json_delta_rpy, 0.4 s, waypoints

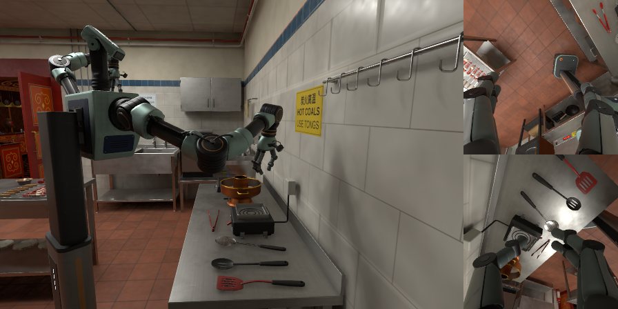R 482 -503 410, 11 19 -98, -98 19 -7, 38, tips 0 -30 145, 12 25 146, -12 25 146. L 324 497 763, 0 0 -100, 0 -100 0, 126, tips 0 75 145, 12 -74 147, -12 -74 147. Camera -357 -1069 628, 74 66 -15, 67 -75 0

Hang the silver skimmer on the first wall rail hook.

{"right": {"position": {"x": 69.0, "y": 17.2, "z": -125.1}, "rotation": {"roll": -7.1, "pitch": 1.1, "yaw": 24.6}, "grip": 0.32, "thumb": {"thumb_x": 0.0, "thumb_y": 1.0, "thumb_z": 1.0}, "index": {"index_x": 0.0, "index_y": 3.0, "index_z": 1.0}, "middle": {"middle_x": 0.0, "middle_y": 3.0, "middle_z": 1.0}}, "left": {"position": {"x": 0.1, "y": 0.5, "z": -0.2}}}
